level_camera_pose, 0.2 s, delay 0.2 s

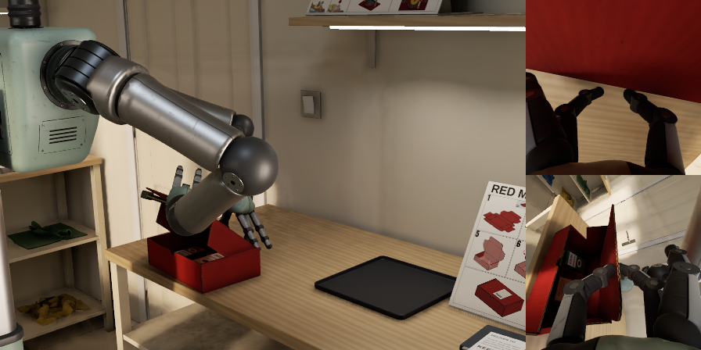R -215 471 1661, -15 19 97, 29 -93 23, 0, tips 0 -4 142, 23 79 145, 0 10 145, -23 84 143. L -92 632 1831, -8 100 -3, -73 -3 69, 29, tips 0 24 144, 23 -103 129, 0 -22 146, -23 -101 131. Base. Camera 685, -1 24 97, 100 3 0
R446618665485519597529407523000t500500500i500500500m500500500r500500500 L477658708492600497427497569029t500500500i500500500m500500500r500500500 B500500500

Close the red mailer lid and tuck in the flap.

R445620664485515598523404518000t500524484m500461472r500505496 L477658707492600497427497569029r500497497
